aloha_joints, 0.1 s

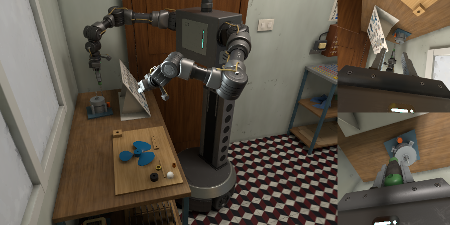R joints 98 42 -113 78 -74 10 149, 579 -401 224, 0 0 -100, 38 92 0, 33. L joints 71 42 -62 102 -63 17 61, 530 114 327, 0 -78 -62, 100 0 0, 40. Torso joints 848. Base. Camera 1038 1063 842, -48 -71 -52, -82 57 -2
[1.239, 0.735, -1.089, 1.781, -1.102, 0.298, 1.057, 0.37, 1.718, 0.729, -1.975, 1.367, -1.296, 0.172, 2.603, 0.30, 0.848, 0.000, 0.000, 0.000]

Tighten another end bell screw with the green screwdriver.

[1.237, 0.734, -1.090, 1.779, -1.101, 0.298, 1.054, 0.37, 1.742, 0.724, -2.015, 1.382, -1.273, 0.190, 2.411, 0.18, 0.849, 0.000, 0.000, 0.000]
